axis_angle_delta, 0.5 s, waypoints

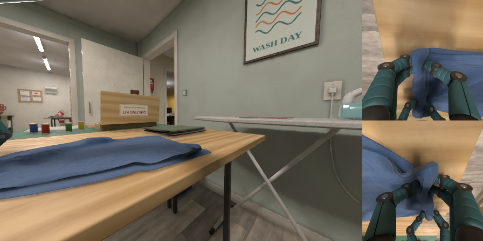R 419 248 18, 19 7 -98, -44 90 -2, 15, tips 0 -14 142, 12 20 145, -12 17 144. L 529 308 16, 4 -6 -100, 46 -89 7, 5, tips 0 9 141, 12 -12 144, -12 -13 144. Base. Camera 174 -28 110, 95 -30 -6, -30 -95 0

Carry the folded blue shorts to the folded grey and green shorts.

right position: 0.3 -0.5 -0.2; rotation: -0.92 -0.37 0.15 0.4; gripper: 0.0; thumb: 0.0 0.8 0.0; index: 0.0 -1.1 -0.1; middle: 0.0 -0.9 0.0
left position: 0.3 -0.3 -0.2; rotation: -0.88 -0.48 -0.01 1.5; gripper: 0.0; thumb: 0.0 -1.0 -0.3; index: 0.0 1.0 -0.2; middle: 0.0 1.0 -0.2
base: 0.0 0.1 0.0
